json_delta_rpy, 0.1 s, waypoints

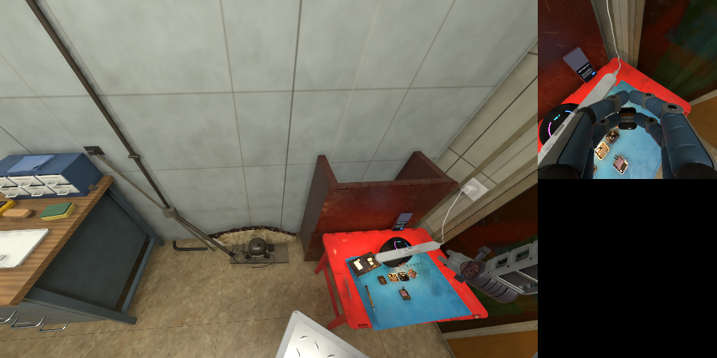R 836 -268 237, 66 -19 -73, -27 -96 0, 0, tips 18 -4 146, 18 9 146, -18 16 147, -18 -17 147. Base. Camera 239 230 965, 61 35 -71, 50 -87 0

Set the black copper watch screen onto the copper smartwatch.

{"arm": {"position": {"x": 9.2, "y": 0.9, "z": -51.7}, "rotation": {"roll": 0.3, "pitch": -0.8, "yaw": -1.6}, "thumb": {"thumb_x": 0.0, "thumb_y": 2.2, "thumb_z": -0.9}, "index": {"index_x": 0.0, "index_y": -3.3, "index_z": -1.9}, "middle": {"middle_x": 0.0, "middle_y": -5.9, "middle_z": -2.0}, "ring": {"ring_x": 0.0, "ring_y": 5.9, "ring_z": -2.0}}, "base": {"forward": 0.0, "left": 0.1, "turn_left": 0.0}}
